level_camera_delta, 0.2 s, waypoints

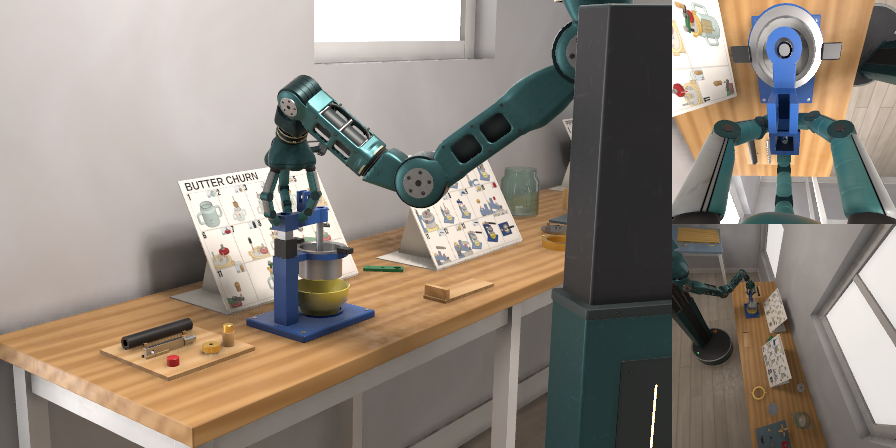R -87 338 1656, -1 100 3, 31 3 -95, 33, tips 0 -17 152, 17 10 152, -34 19 152. Base. Camera 567, 0 21 98, 100 0 0

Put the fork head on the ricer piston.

R501512500500500500485t500523487i475480481m527480488 B500500500
